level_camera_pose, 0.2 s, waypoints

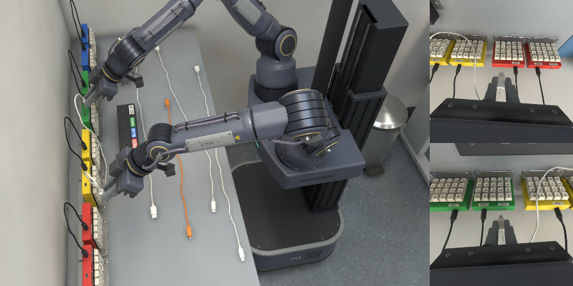R -379 963 907, -67 73 -13, 24 5 -97, 12. L -263 933 568, -67 73 -13, 15 -3 -99, 16. Base. Camera 1123, 0 79 61, 100 0 0
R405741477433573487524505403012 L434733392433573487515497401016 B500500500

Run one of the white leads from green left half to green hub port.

R403742475431571487519500402000 L434733393431571487519500402000
